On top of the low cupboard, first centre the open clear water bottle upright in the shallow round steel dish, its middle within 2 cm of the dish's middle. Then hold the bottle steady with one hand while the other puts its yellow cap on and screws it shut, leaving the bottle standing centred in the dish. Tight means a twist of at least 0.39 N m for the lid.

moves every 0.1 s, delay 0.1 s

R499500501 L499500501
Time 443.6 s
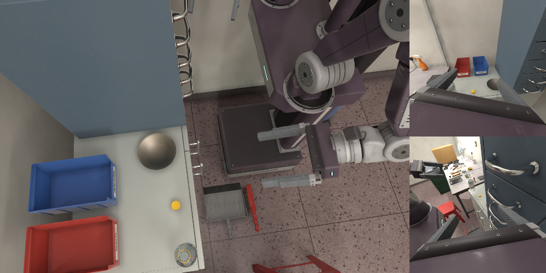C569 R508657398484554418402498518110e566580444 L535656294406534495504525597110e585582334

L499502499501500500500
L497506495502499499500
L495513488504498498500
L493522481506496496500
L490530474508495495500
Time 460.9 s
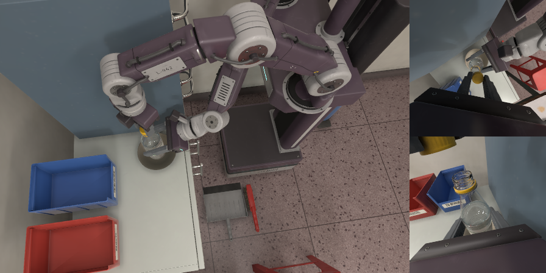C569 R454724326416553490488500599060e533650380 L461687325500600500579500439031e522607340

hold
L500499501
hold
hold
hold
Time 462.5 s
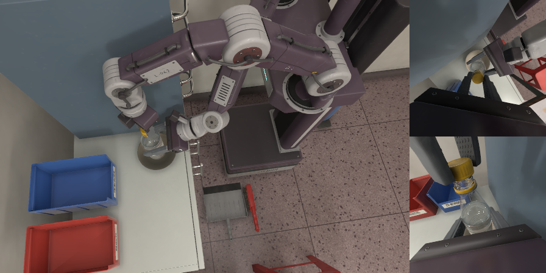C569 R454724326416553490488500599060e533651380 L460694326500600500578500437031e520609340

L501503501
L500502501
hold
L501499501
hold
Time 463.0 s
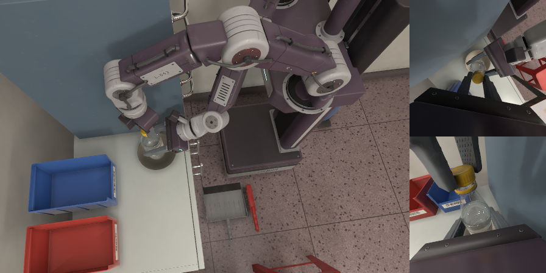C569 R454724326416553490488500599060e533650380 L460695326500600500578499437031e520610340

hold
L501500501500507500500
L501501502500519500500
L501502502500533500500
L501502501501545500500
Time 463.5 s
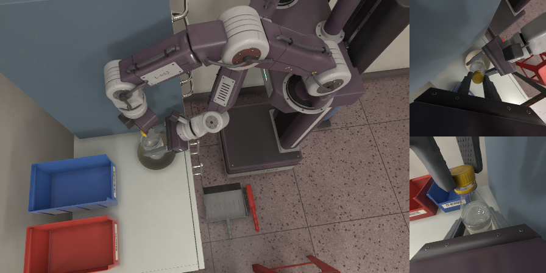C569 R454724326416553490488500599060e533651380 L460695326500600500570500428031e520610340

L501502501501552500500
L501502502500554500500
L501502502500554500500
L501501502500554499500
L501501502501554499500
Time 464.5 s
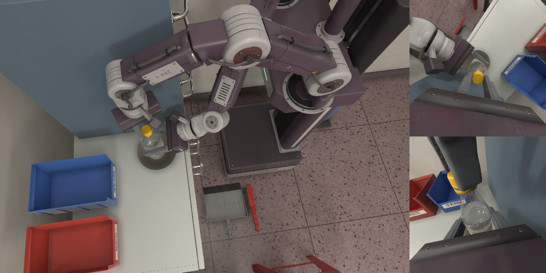C569 R454724326416553490488500599060e533651380 L460696327500600499410499456031e520609340

L502502502500554499500
L502502502500554499500
L502501501500554499500
L502501501500554499500
L502501501500549499500
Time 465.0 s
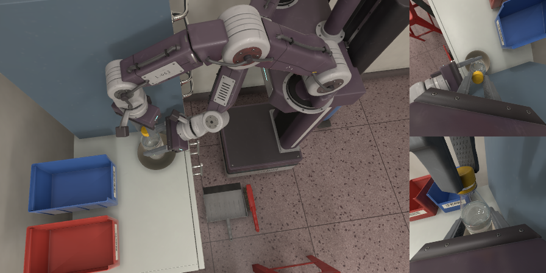C569 R454724326416553490488500599060e533651380 L460696327500600500414500550031e520609340

L502501501500541500500
L502501501500528500511
L502501501500513499500
hold
hold
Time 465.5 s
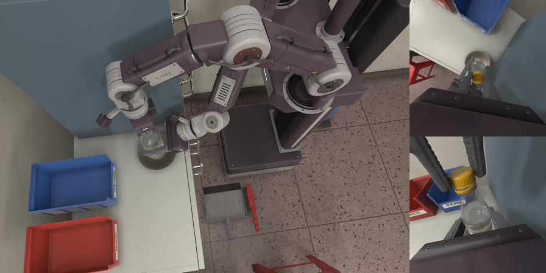C569 R454724326416553490488500599060e533651380 L461696326500600500458500591042e520609340

L501497502499495500500
L501496502499485500500
L500496501500474500500
L500498501500464501500
L501499501500457501500
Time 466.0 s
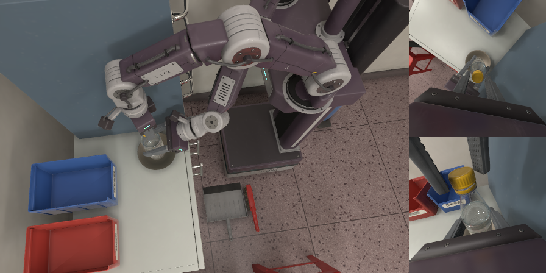C569 R454724326416553490488500599060e533651380 L461695327500600500441500581042e520609340

L501499501500455500500
L501498501500455500500
L501499501500455500500
L501499502500460500500
L500499501500468500500
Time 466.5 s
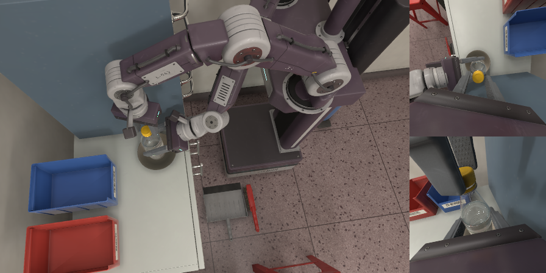C569 R454724326416553490488500599060e533650380 L461695327500600500401500513042e521609340

L500499501500479500460
L501499501500490500500
hold
hold
L501500501
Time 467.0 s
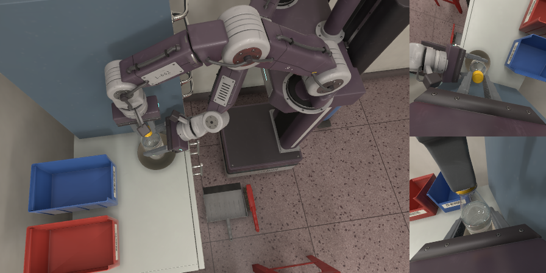C569 R454724326416553490488500599060e533650380 L460695327500600500402500479031e520609340

L501501501
L501502501
L501503501
hold
L501502501
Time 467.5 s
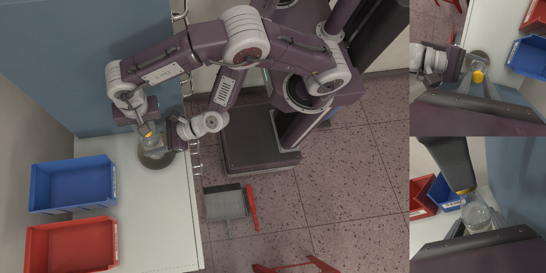C569 R454724326416553490488500599060e533651380 L460695327500600500402500480031e520609340

L501502501500506500500
L501502501500517500500
L501502501500528500500
L501502501500537500500
L501502501500539500500
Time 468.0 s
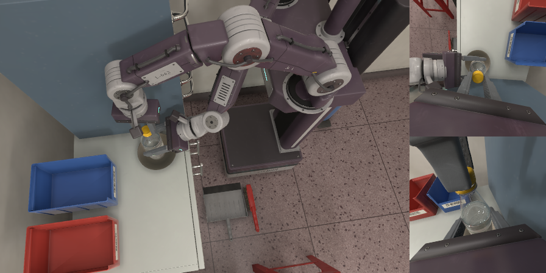C569 R454724326416553490488500599060e533651380 L460695327500600500400500508031e520609340

L501502501500537500500
L501502501500533500500
L501502501500529500500
L501501501500525500500
L501501501500521500500
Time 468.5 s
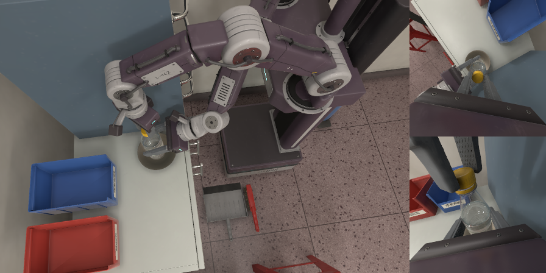C569 R454724326416553491489500599060e533651380 L460696327500600500422500562031e520610340

L501501501500515500500
hold
hold
hold
L501499501500500500500
hold
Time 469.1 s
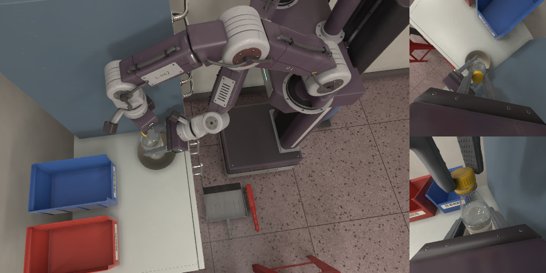C569 R454724326416553492490500600060e534651379 L460696327500600500431500573031e520609340

hold
hold
R501500501500498500538 L501499501500501500520
hold
hold
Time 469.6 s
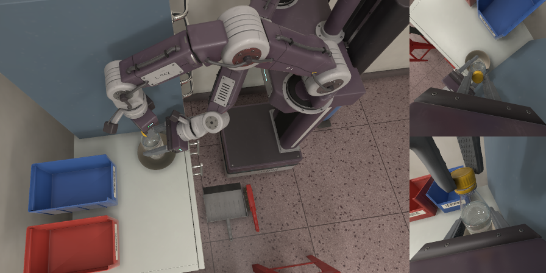C569 R454724326416553491489500599060e533651380 L460696327500600500430500572031e520609340

hold
hold
R501500501500500500500
hold
hold
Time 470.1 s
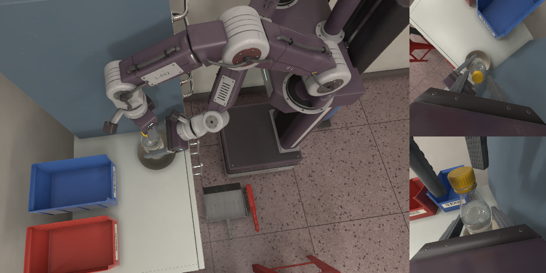C569 R454724326416553490488500599090e533650380 L460696327500600500431500572051e520610340

R502498501 L501498502500501500500
R506497502 L502495502499502500500
R513495503 L502489500499503500504
R523493504 L502479498
R532491505500500500504 L502469494500501501509
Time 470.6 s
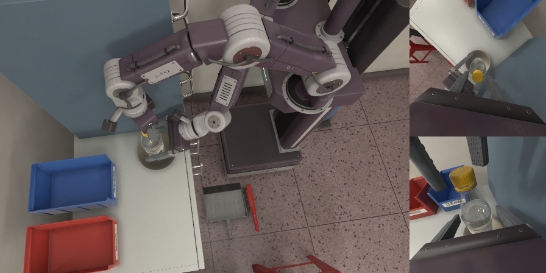C569 R456724326416553490488500599098e535648379 L461694327501600500433501574051e521609340

R540489506 L502463489
R542488507500501500505 L503462484500500500504
R538488506 L504468481
R530491506 L503477483
R520494505 L502486487
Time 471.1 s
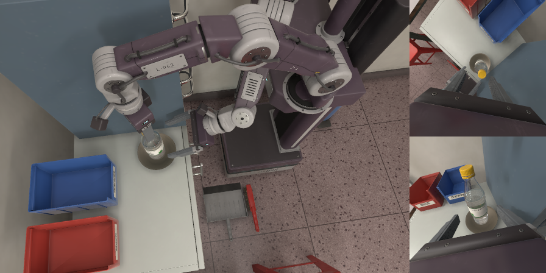C569 R475718328416553489488500599103e545635377 L461676320499600500434500575064e523607337

R512496503 L501492493
hold
R502498502500500500500
hold
hold
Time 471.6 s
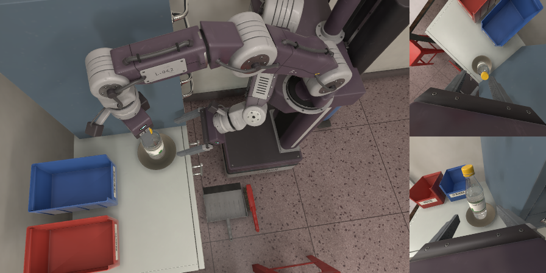C569 R481717329416553490488500599103e548632377 L462672316500600500434500575064e522608335

hold
hold
hold
L501499501
hold
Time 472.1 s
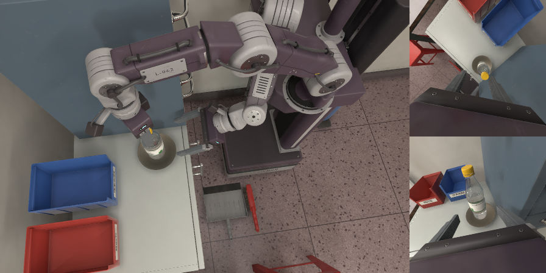C569 R481717329416553490488500599103e548632377 L462672316500600500434500575064e522608335

hold
hold
hold
hold
hold
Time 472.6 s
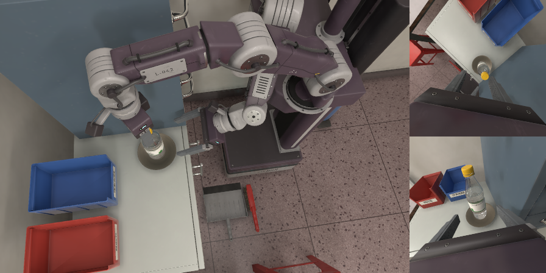C569 R481717329416553490488500599103e548632377 L462672315500600500434500575064e522608335

done
